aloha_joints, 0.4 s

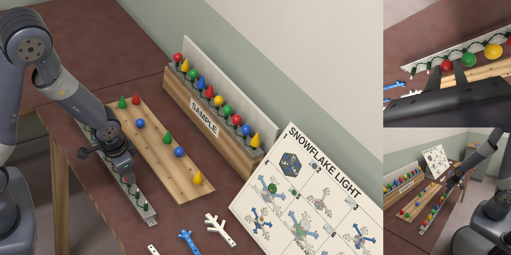R joints -8 25 119 -1 17 1, 433 49 862, 34 4 -94, -13 99 0, 28. Torso joints 461. Camera 72 -1093 2113, 31 68 -66, 94 -32 11
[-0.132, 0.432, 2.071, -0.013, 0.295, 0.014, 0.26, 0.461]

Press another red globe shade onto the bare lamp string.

[-0.132, 0.470, 2.074, -0.016, 0.268, 0.018, 0.00, 0.459]
